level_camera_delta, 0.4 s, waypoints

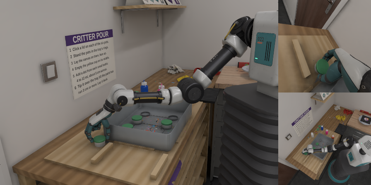R -202 522 947, 0 100 0, -98 0 -20, 53, tips 15 12 125, 24 81 126, 7 81 126, -10 40 66, -21 39 59. Base. Camera 568, -1 32 95, 100 4 0

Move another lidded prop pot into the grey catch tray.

R500498500500500500483t501510499i499496500m500497499r500500498l501500498
